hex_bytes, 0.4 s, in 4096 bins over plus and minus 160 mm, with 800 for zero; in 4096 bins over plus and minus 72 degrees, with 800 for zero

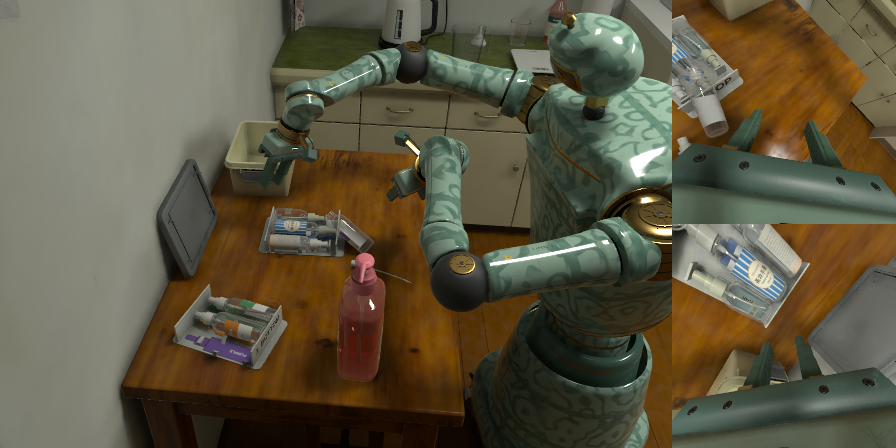R -135 738 1132, -37 93 -2, -65 -27 -71, 31. L 162 730 1087, -23 76 61, 87 -12 48, 60. Base. Camera 1618, 1 60 80, 100 -1 0

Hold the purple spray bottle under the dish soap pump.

800800800800800800B6D856401855AC16B75DB73D800800800
